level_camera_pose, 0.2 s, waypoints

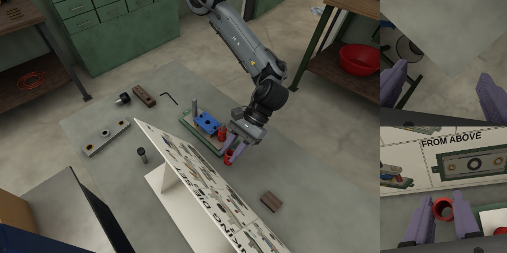R 90 557 317, -51 74 -44, -65 0 76, 27. L 402 320 160, -14 99 -8, 27 11 96, 94. Base. Camera 627, -4 79 61, 100 5 0
R523639329449574456435500576027 L600580290486599492527511596094 B500500500

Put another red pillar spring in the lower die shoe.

R521629332450574455433500574000
